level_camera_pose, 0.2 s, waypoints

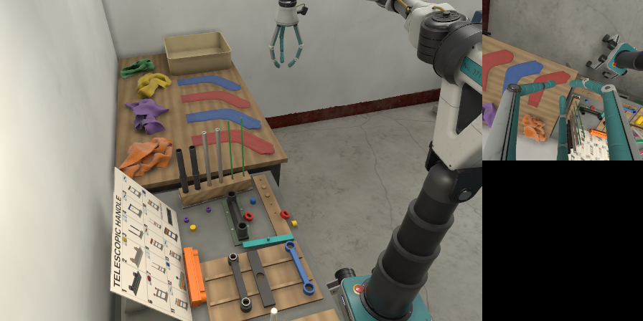R 148 540 1182, 0 100 0, 10 0 -100, 34, tips 0 -24 200, 20 12 200, -20 12 200. Base. Camera 951, -1 65 76, 100 2 0
R537635546500600500510500400034t500500500i500500500m500500500 B500500500

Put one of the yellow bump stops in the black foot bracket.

R537637544500600500507500400035
